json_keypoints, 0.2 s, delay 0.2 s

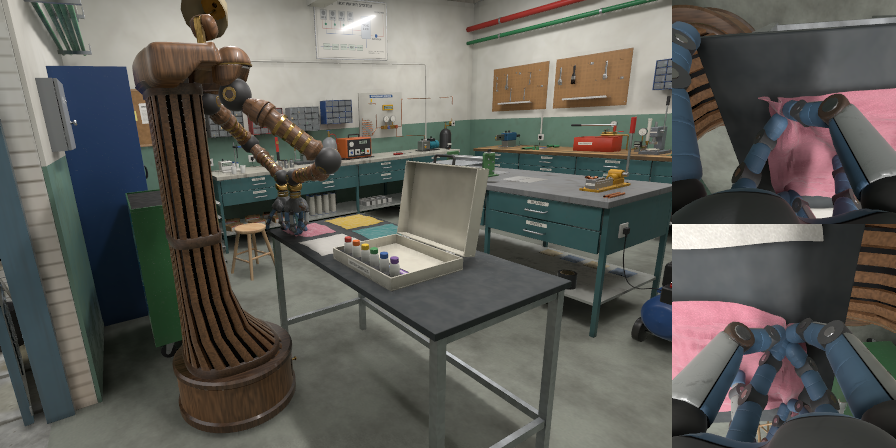R 396 -32 34, 0 0 -100, -66 75 0, 5, tips 0 -10 178, 13 3 178, -1 15 173, -6 3 179. L 397 133 17, 0 0 -100, 75 66 0, 0, tips 0 11 176, 116 0 177, 0 -8 173, -116 0 177. Base. Camera -396 -1877 590, 47 85 -26, 87 -49 -5
{"right": {"points": [396.5, -31.3, 153.9, 404.5, -41.0, 33.9, 388.3, -22.3, 33.9], "thumb": [0.0, -9.5, 178.0], "index": [13.2, 2.5, 177.7], "middle": [-1.2, 14.8, 173.1], "ring": [-6.0, 2.9, 179.0]}, "left": {"points": [397.0, 133.0, 136.6, 404.7, 140.0, 16.6, 389.6, 126.9, 16.6], "thumb": [0.0, 11.4, 176.4], "index": [116.2, 0.0, 176.7], "middle": [0.0, -7.6, 173.2], "ring": [-116.3, 0.1, 176.7]}, "base": [0.0, 0.0, 0.000]}

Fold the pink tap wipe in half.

{"right": {"points": [396.6, -31.2, 153.9, 403.1, -39.1, 33.9, 389.9, -24.0, 33.9], "thumb": [0.0, 9.8, 165.2], "index": [-14.2, 0.1, 158.8], "middle": [0.0, -1.8, 162.2], "ring": [23.6, 0.1, 156.4]}, "left": {"points": [400.0, 135.9, 143.4, 407.7, 142.8, 23.5, 392.6, 129.6, 23.4], "thumb": [0.0, -3.2, 167.1], "index": [116.7, 0.0, 176.5], "middle": [0.0, 10.5, 161.0], "ring": [-115.9, 0.1, 176.9]}}
